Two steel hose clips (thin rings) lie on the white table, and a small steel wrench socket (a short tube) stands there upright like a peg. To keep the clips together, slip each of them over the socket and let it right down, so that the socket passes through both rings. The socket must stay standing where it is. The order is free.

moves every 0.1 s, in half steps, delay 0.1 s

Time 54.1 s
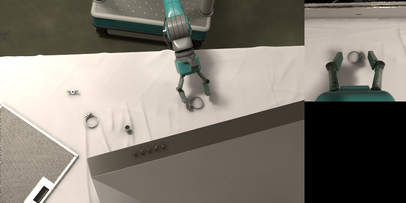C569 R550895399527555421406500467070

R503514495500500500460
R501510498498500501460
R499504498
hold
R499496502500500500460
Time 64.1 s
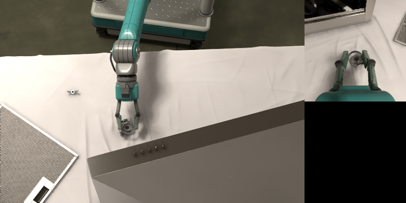C569 R494893374503553415400500497039

R501512502
R501504502
hold
hold
hold
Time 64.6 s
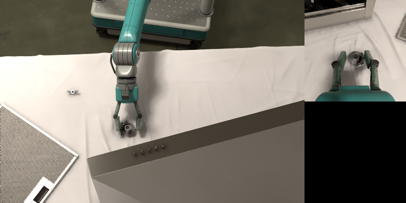C569 R494897374503553415400500497060

hold
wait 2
R499482504
R499464511
R499442525
R500430537
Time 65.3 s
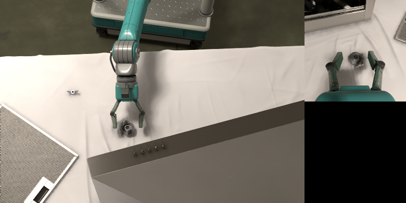C569 R494893375503553415400501497070

R499428548
R498436554
R498456546
R498472532
R498486517
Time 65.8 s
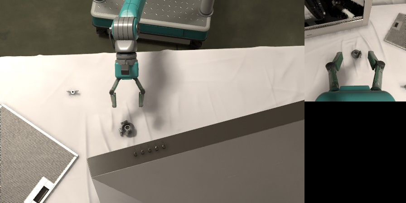C569 R494877387503553415400500497070

hold
hold
hold
hold
hold
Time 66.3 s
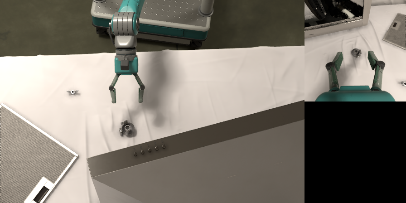C569 R493876389503553415400500497070

hold
hold
hold
hold
hold
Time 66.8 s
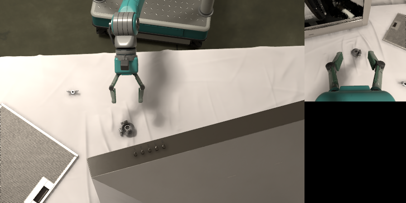C569 R493876389503553415400500497070

done
